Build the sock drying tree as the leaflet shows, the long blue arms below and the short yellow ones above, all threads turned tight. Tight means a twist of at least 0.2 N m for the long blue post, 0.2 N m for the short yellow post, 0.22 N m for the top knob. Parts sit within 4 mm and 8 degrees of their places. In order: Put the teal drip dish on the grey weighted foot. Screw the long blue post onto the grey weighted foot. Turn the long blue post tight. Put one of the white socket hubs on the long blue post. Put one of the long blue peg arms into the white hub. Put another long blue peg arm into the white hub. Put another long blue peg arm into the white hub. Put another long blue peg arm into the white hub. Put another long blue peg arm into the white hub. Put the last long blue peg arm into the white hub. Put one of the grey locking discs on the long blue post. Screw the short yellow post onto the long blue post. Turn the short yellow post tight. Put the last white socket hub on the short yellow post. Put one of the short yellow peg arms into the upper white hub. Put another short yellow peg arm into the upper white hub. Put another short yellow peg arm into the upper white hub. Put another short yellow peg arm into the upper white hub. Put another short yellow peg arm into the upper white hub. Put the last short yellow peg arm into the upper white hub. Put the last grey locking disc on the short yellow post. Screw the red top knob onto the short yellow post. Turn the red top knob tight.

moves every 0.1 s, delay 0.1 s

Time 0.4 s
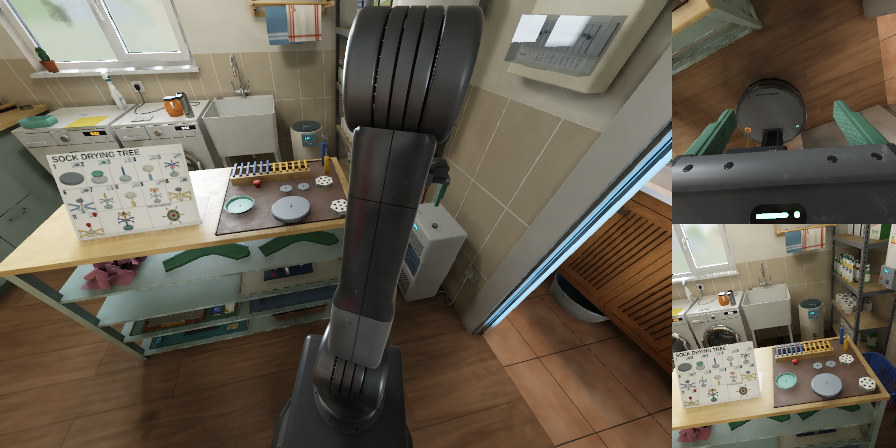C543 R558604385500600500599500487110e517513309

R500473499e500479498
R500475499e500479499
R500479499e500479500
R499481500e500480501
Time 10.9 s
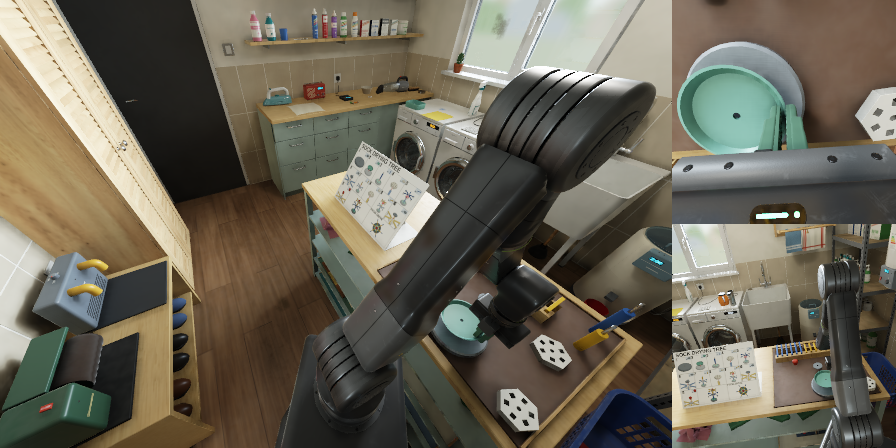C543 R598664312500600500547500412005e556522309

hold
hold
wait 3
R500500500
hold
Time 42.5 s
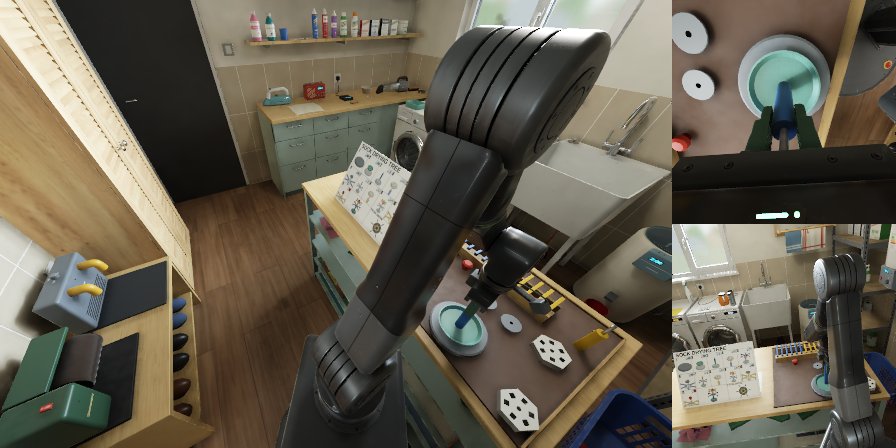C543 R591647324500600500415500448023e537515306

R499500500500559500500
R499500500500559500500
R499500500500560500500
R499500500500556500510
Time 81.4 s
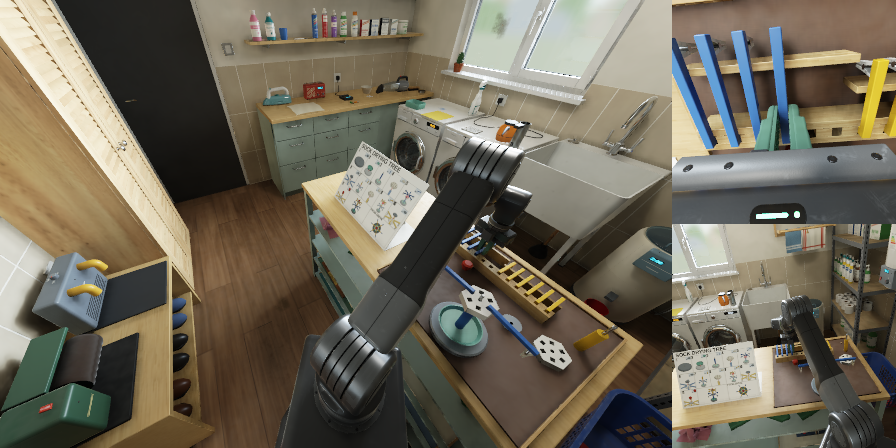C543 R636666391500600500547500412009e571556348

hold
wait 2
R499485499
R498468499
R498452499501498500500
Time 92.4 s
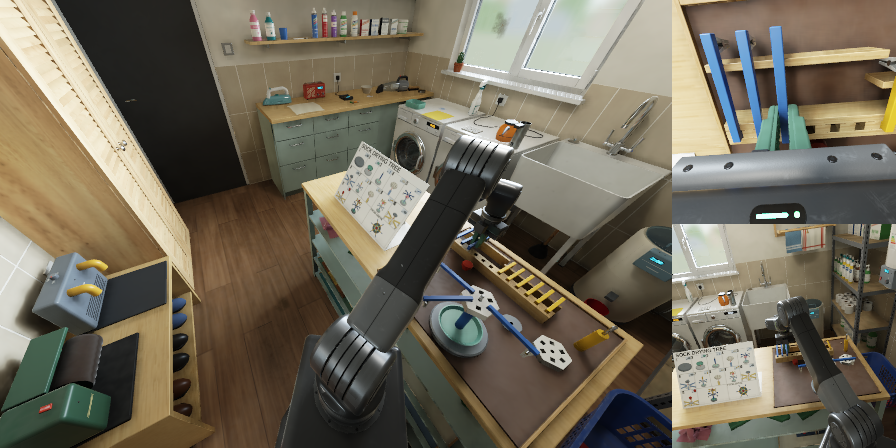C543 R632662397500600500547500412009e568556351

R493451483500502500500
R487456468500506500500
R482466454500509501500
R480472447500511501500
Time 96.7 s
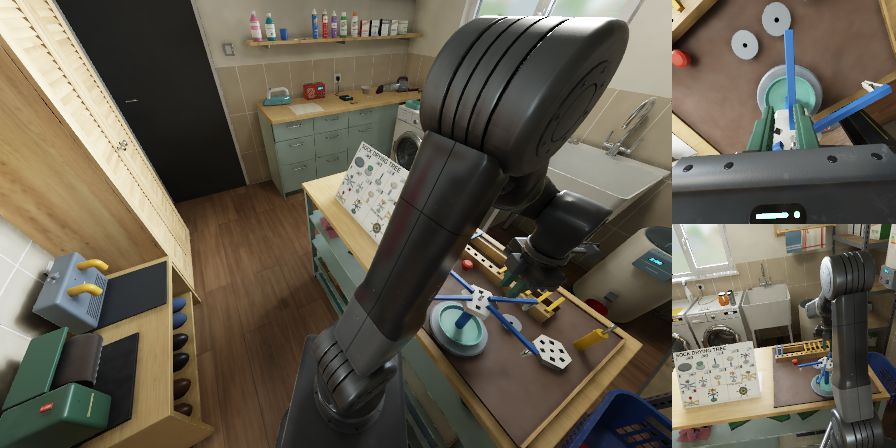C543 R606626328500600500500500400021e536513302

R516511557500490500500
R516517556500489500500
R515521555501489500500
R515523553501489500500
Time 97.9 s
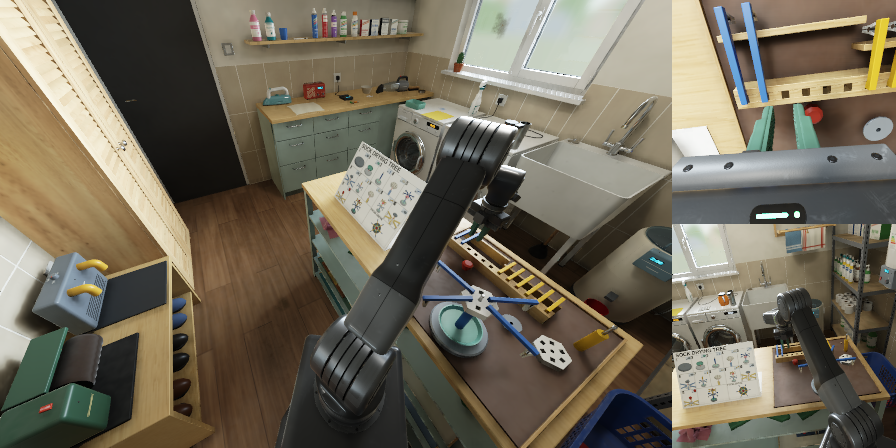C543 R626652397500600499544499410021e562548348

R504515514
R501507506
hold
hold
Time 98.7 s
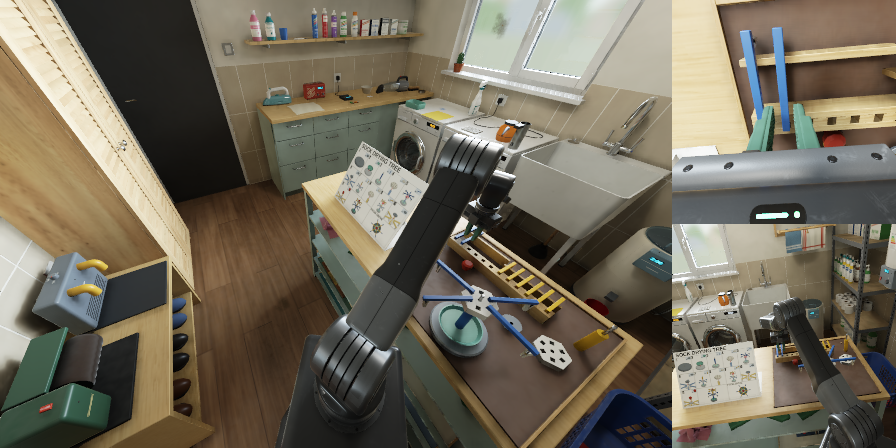C543 R629661404500600500547500412021e565557354

R499510499
R499507499
R499505499
R499502499
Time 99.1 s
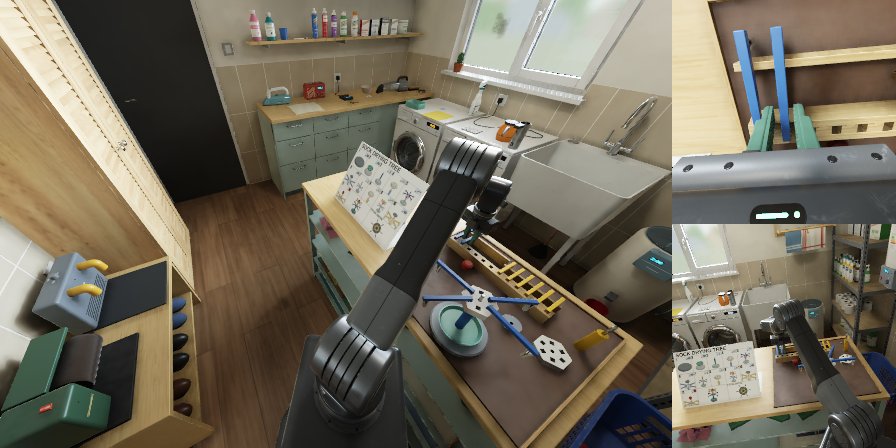C543 R629666404500600500547500412021e566559355

R499500499
R499499499500500500479
hold
hold
hold
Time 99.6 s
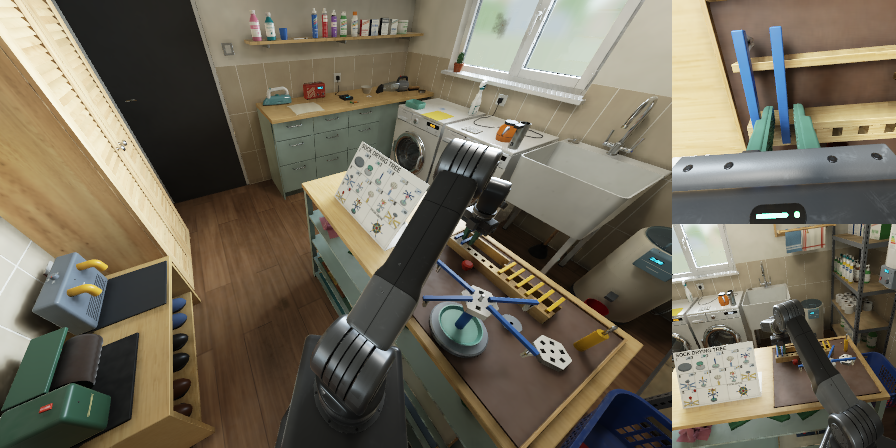C543 R629666404500600500547500412011e567560355

hold
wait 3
R499485499
R499469499
R499454499
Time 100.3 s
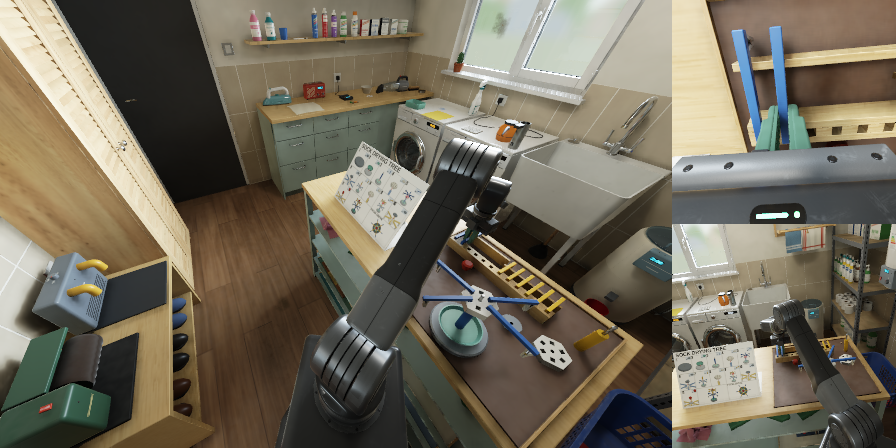C543 R629664404500600500547500412009e566558354

R498445498
R496441493
R493442487
R489445480500500500500
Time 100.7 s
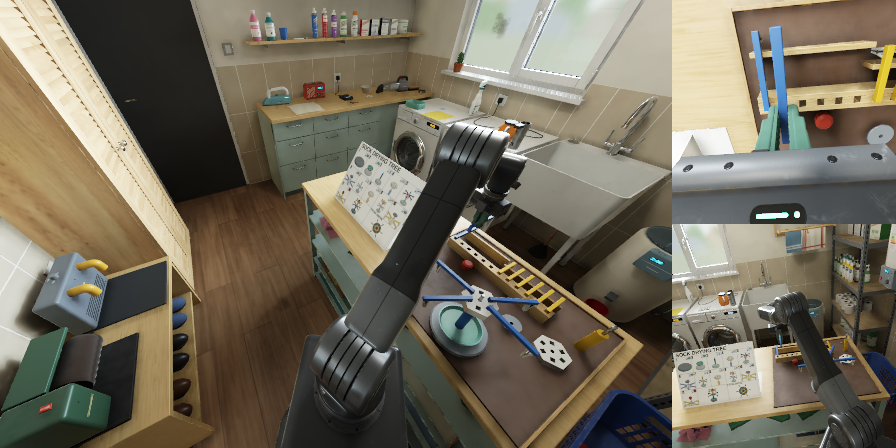C543 R628642403500600500547500412009e561548348

R486448474
R483452467500503500500
R481457462500509500500
R479463458500520500500
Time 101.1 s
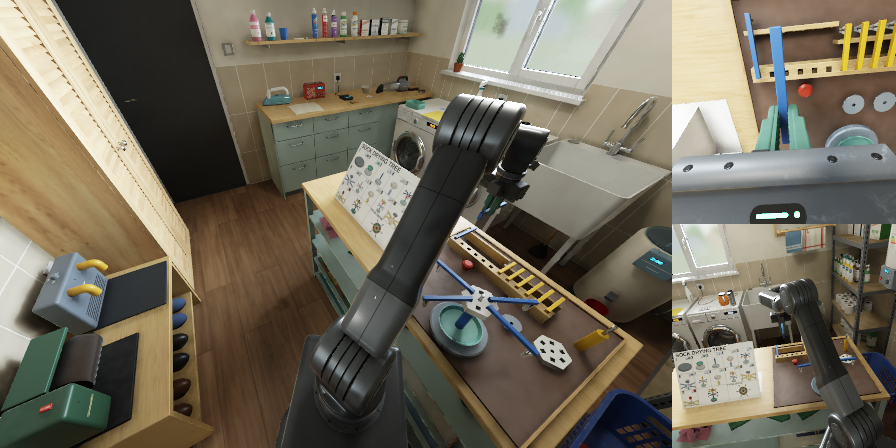C543 R623619392500600500545500411009e553533337

R478469456499531500500
R478476457499538501500
R478481459500541501500
R479485459500542500500
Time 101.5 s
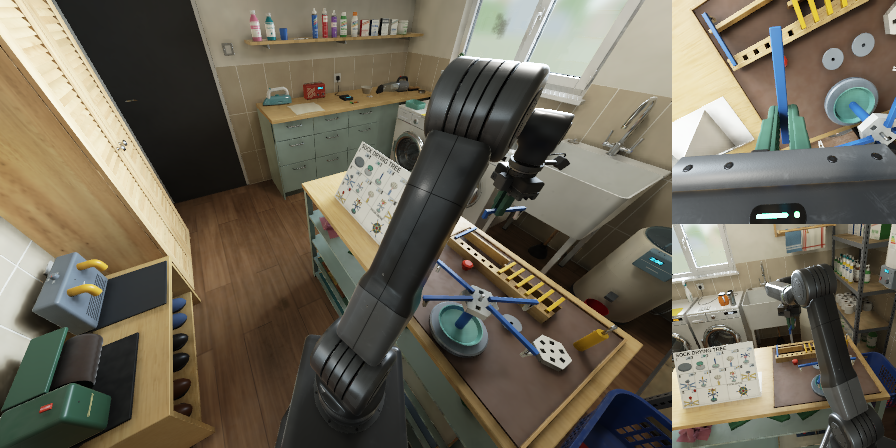C543 R614606374500600500505500400009e542521321

R478487457499542500500
R478490457499541500500
R478493457500541500500
R478497457500542500500
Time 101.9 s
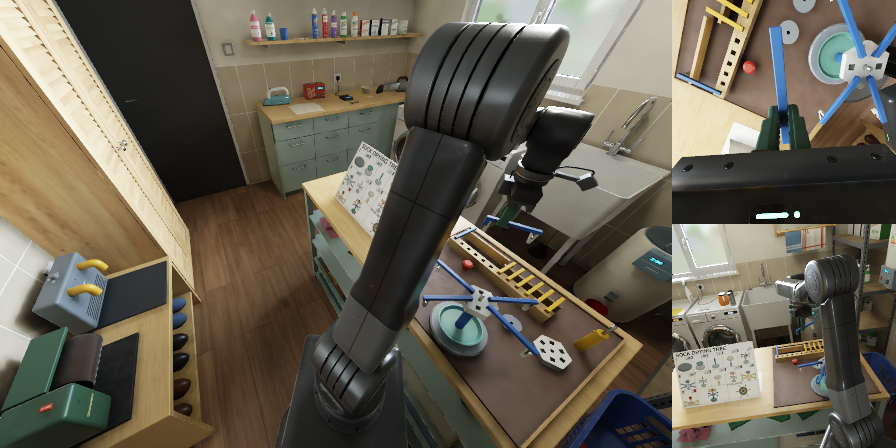C543 R605600356500600500445500417009e532513307

R477501457500542501500
R477505457500542501500
R478508458499542500500
R479513459499541500500
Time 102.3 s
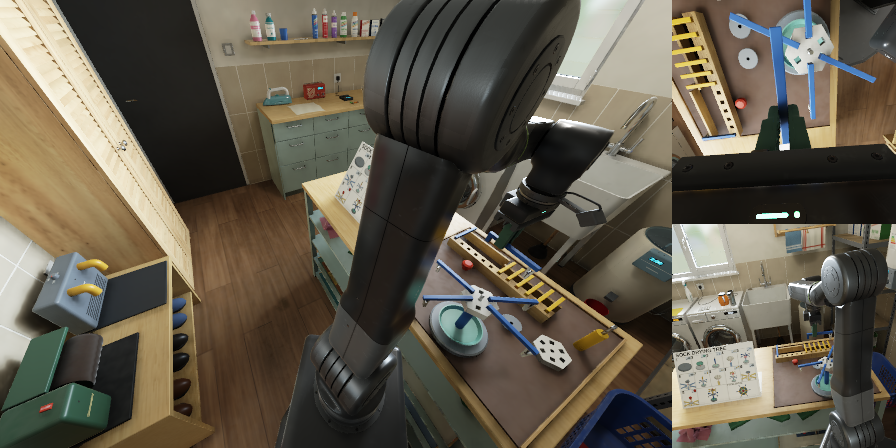C543 R596601338500600501406500466009e520509295

R480518461499541500500
R481526463500540500500
R483533466500537500500
R487537475499527500500
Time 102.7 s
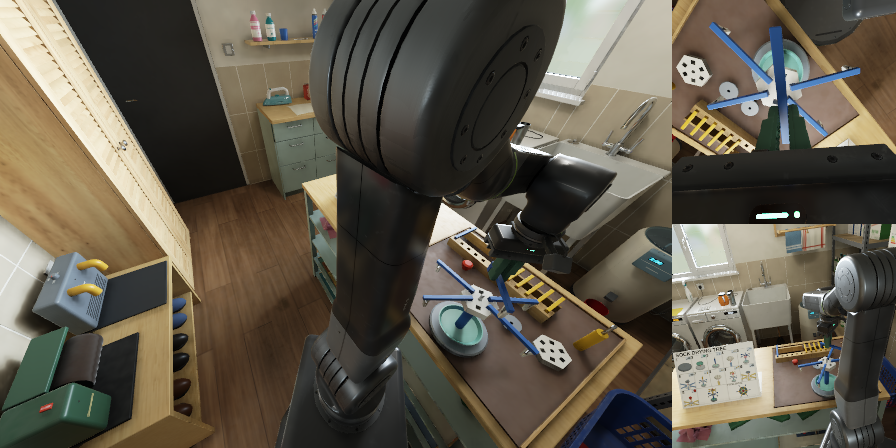C543 R587609320500600501404500527009e512508287

R491537484499516500500
R495530492
R498520497500502500500
R499510499
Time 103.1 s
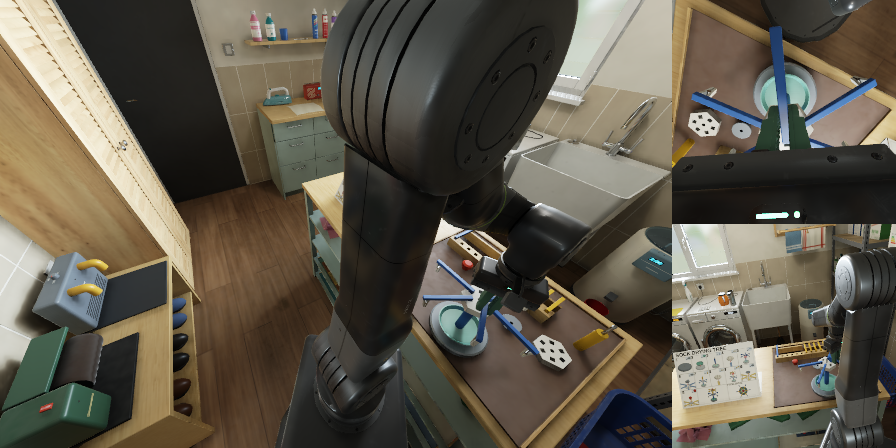C543 R583625312500600500415499553009e515509289

hold
hold
hold
hold
hold
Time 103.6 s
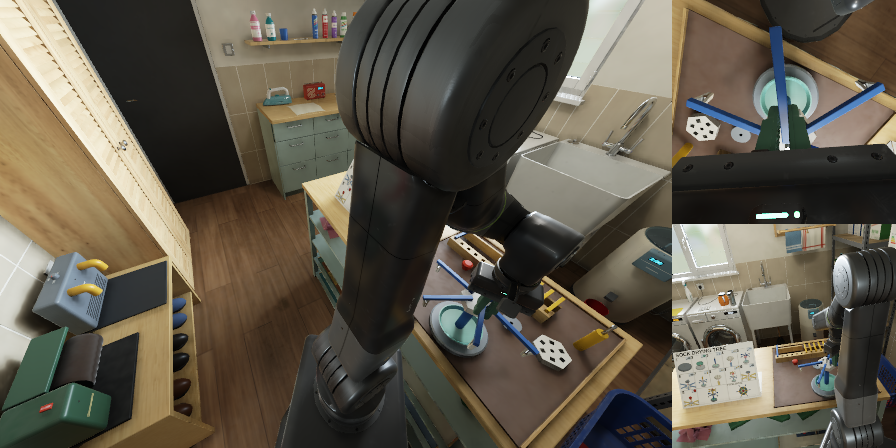C543 R583627312500600500415499553009e516509290

R500501502
hold
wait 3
R499501500
R499502500
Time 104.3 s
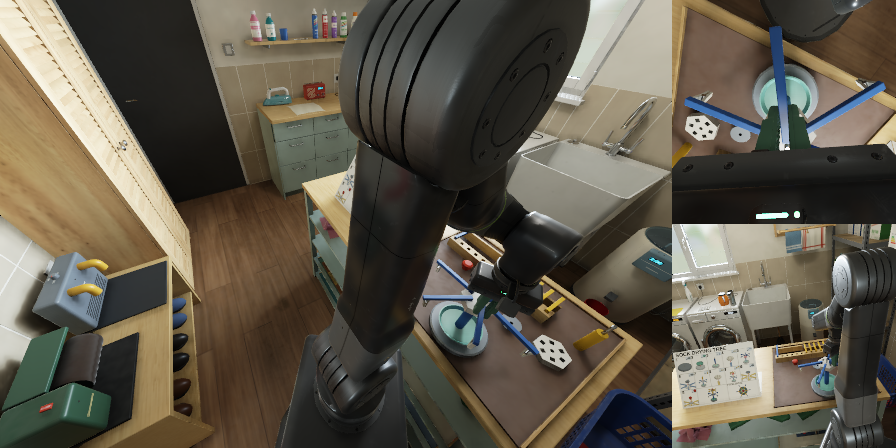C543 R583628312499600500415499553009e517509290

R500504500
R500505500
R499507500
R499508500
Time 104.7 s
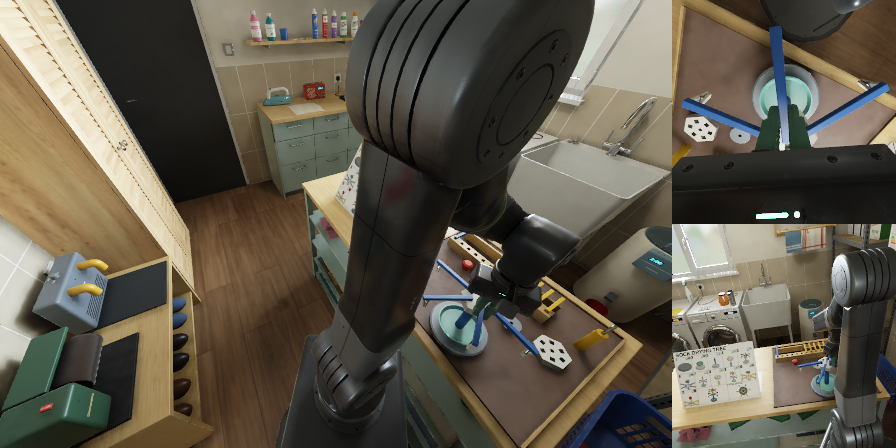C543 R584629312499600500415499553009e518509291

R499508500
R500507500500499499500
R500506500
hold
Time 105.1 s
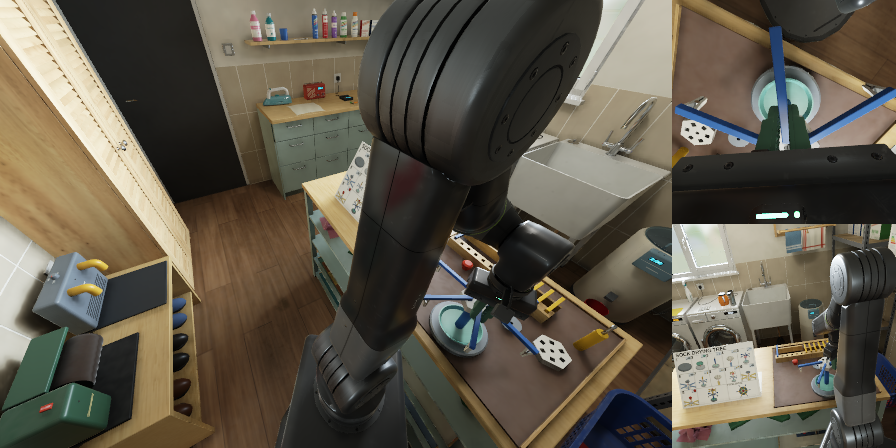C543 R584633312500600500415500553009e521509292

hold
hold
R499500500500500500512
hold
hold
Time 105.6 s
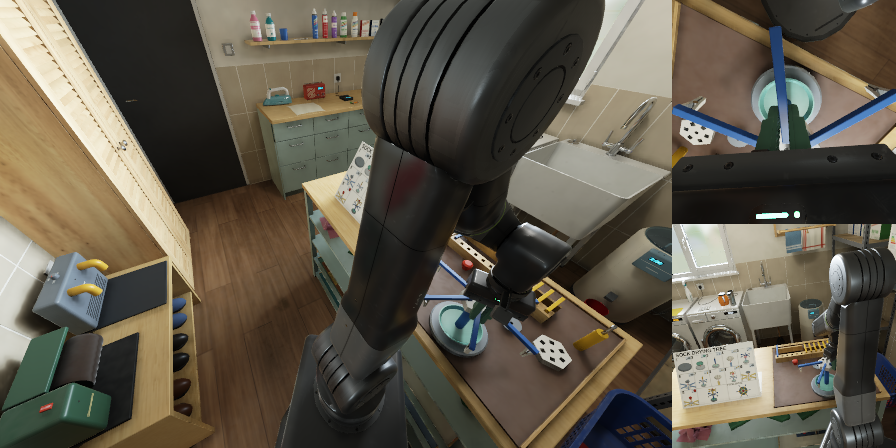C543 R584634312500600500415500553009e521509293

hold
hold
hold
R500492501
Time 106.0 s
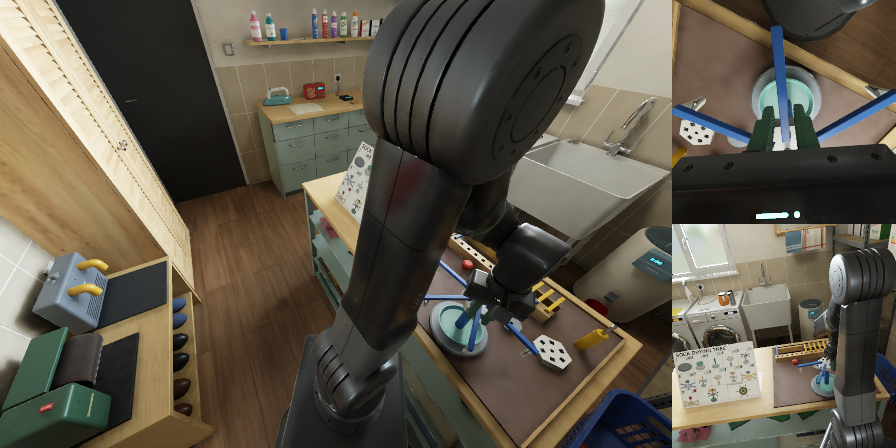C543 R584634312500600500415500553021e521509293

R501479503500499500500
R505472516500492500500
R513476535500481500500
R520485549500470500500
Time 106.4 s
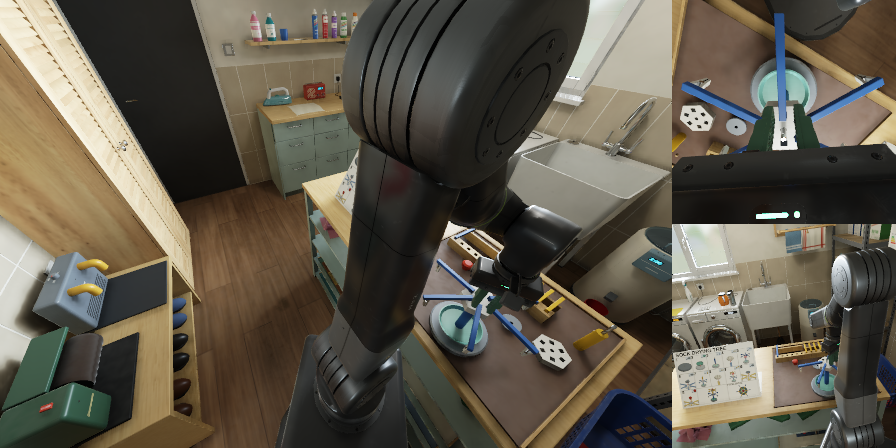C543 R586625317500600500411500545021e518509291

R523496554500462500500
R523503555500459500500
R523507555500457500500
R522510555500457500500
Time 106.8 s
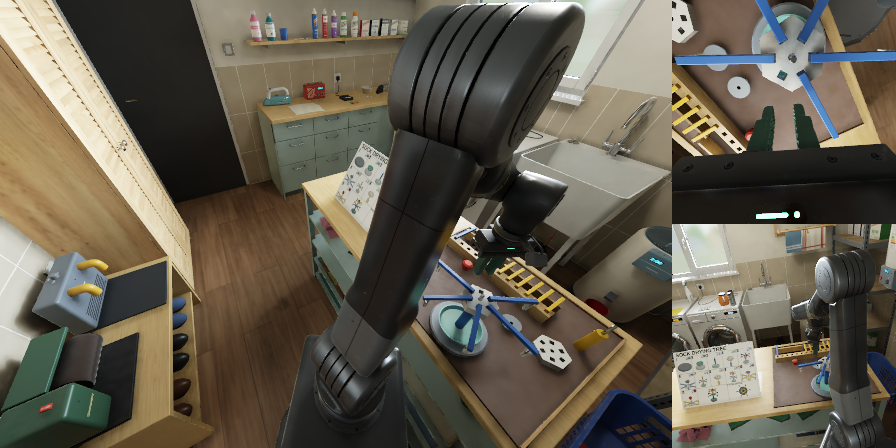C543 R596624340500600500401500489021e527511301

R522512554501457500500
R522514553501457500500
R522516552501457500500
R522518552501456500500
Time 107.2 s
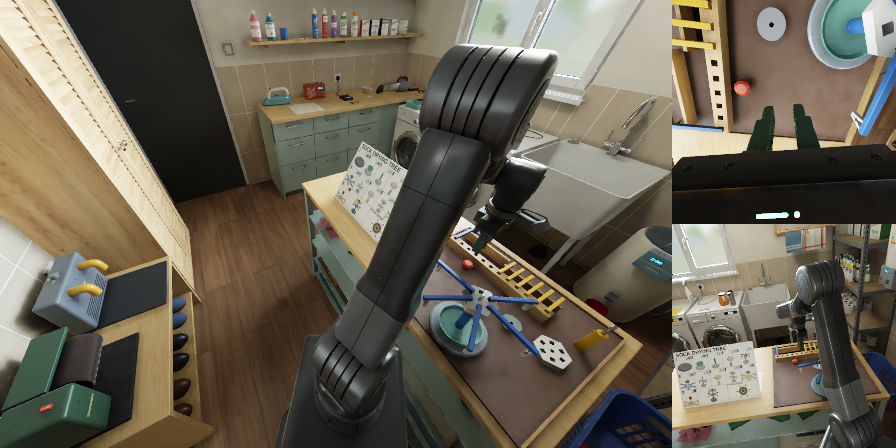C543 R605629364500600499428499431021e540519318

R522519551501456500500
R521521551501457499500
R520522550501457499500
R520525549501458500500
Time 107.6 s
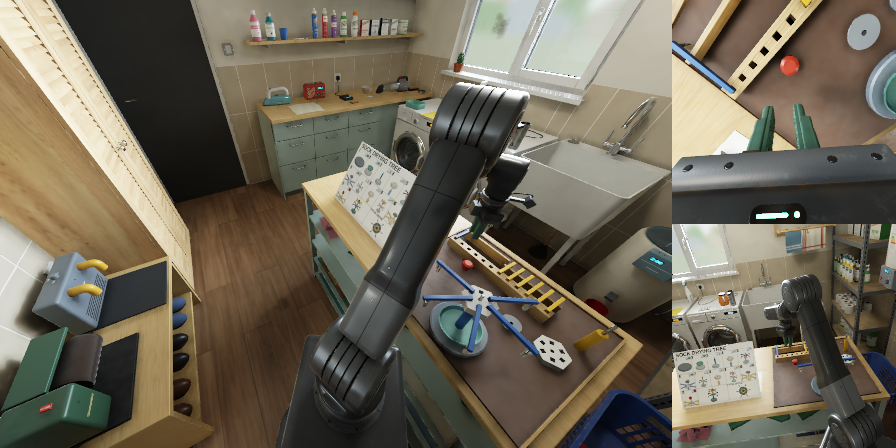C543 R615638387500600500485500401021e551531335

R520528547500459500500
R518530541501466499500
R513531534501477499500
R509528523501487500500
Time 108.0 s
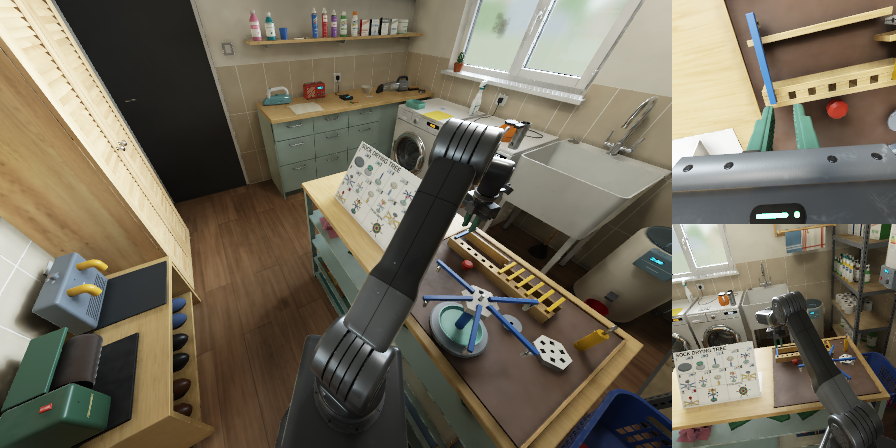C543 R623651406500600500539500408021e559548350

R506523512
R503514504501499499500
R500505501
hold
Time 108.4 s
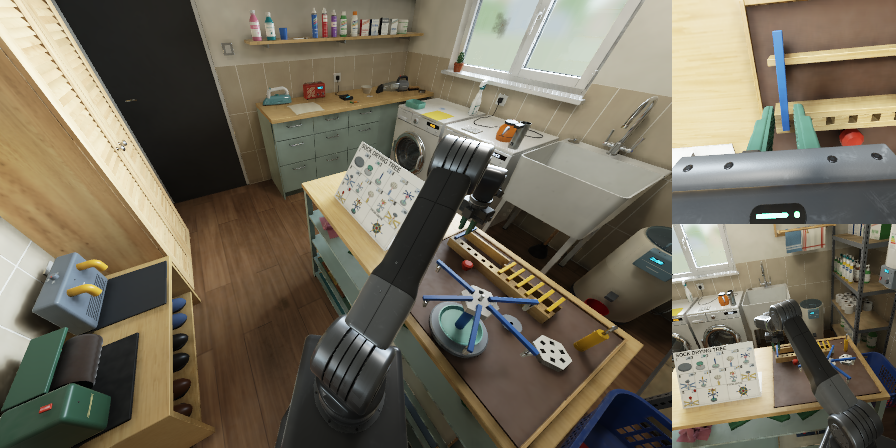C543 R626659411500600500547500412021e563558356

hold
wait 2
R499499498
hold
R498498498
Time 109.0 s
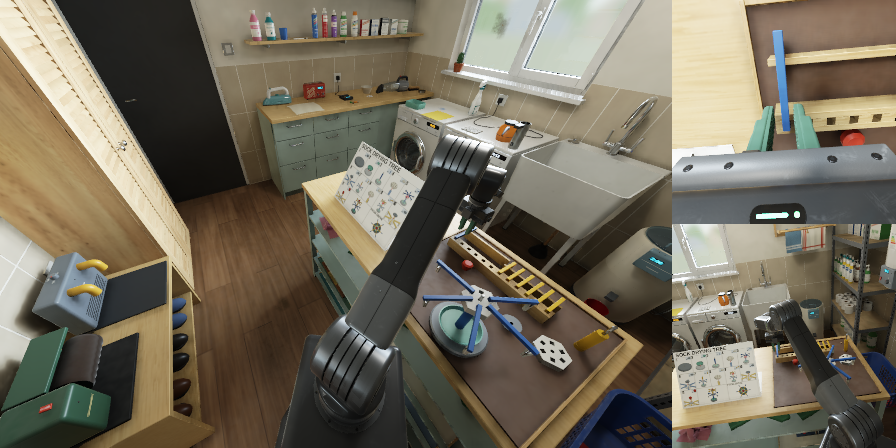C543 R626659411500600500547500412021e563558357

hold
hold
hold
R499506499
R499512499
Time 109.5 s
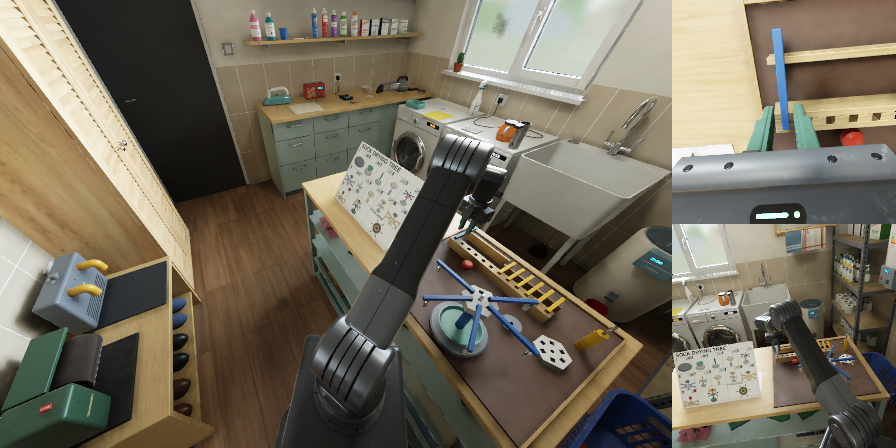C543 R625659411500600500547500412021e563558356

R499513499
R499509500500500500500
R499506499
R499504499
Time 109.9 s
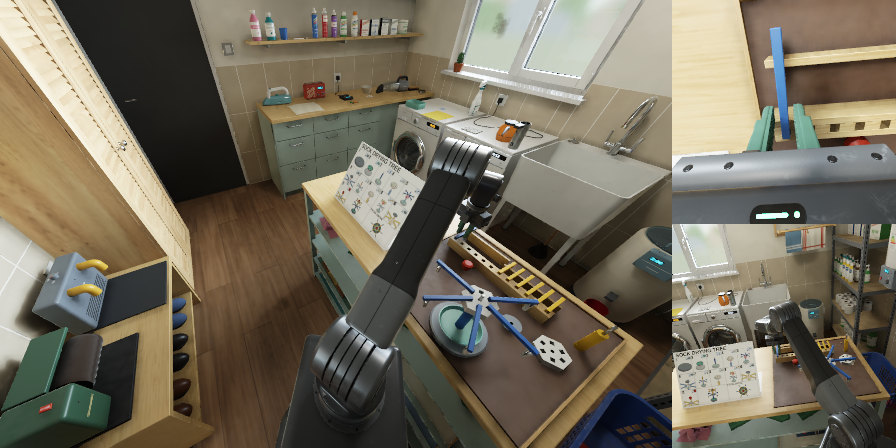C543 R625665411500600500547500412021e564560358

R499502499
hold
R499500499500500500479
hold
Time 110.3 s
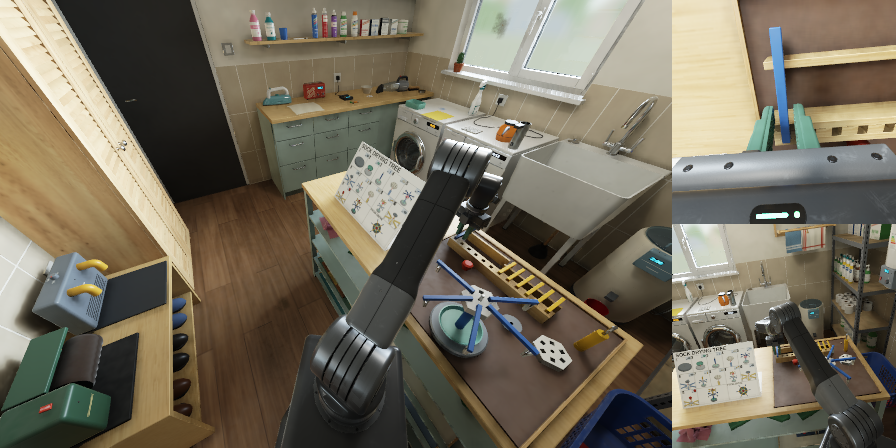C543 R625666411500600500547500412021e564561358

hold
hold
hold
hold
R499484500
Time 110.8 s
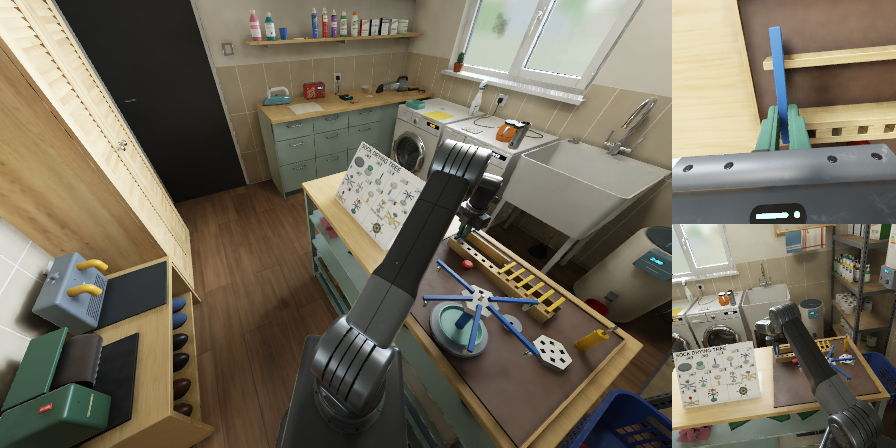C543 R625666411500600500547500412009e564561358

R499468498
R496455491500499500500
R493451482500498500500
R487456467500495500500
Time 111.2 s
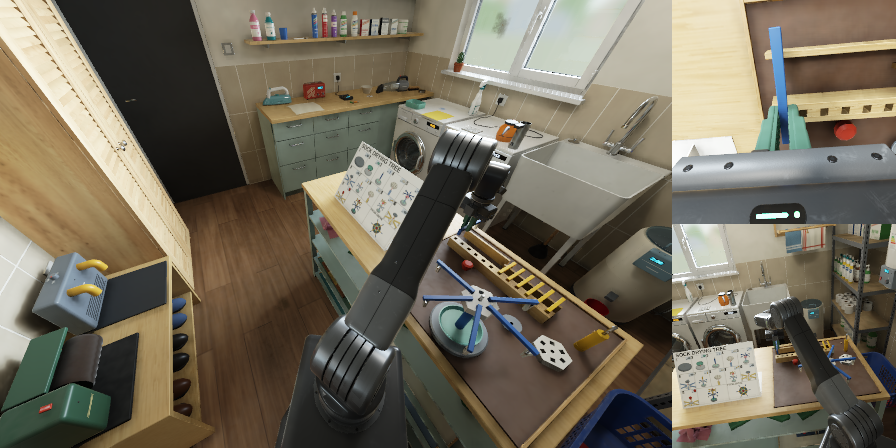C543 R625652409500600500548500412009e562555354

R482466454500491500500
R480473447500488500500
R480475445499487500500
R480477445499488500500
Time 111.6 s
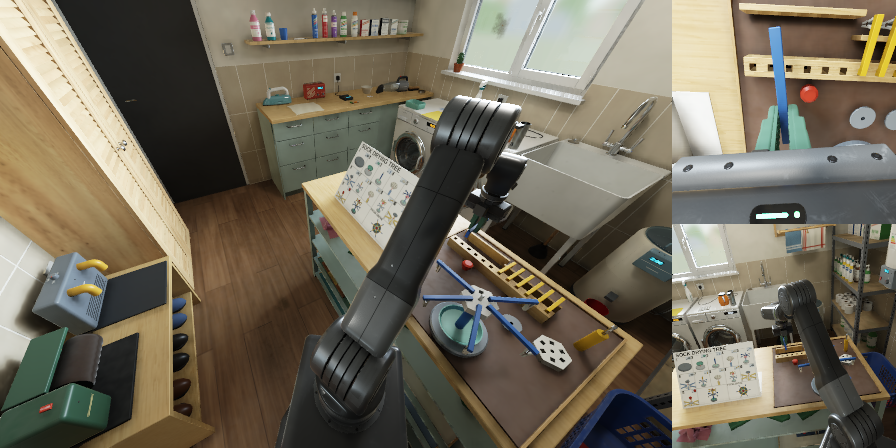C543 R618638389500600501560500420009e554536340

R479478444499488501500
R479480443499487501500
R478482443500487500500
R478484443500488500500
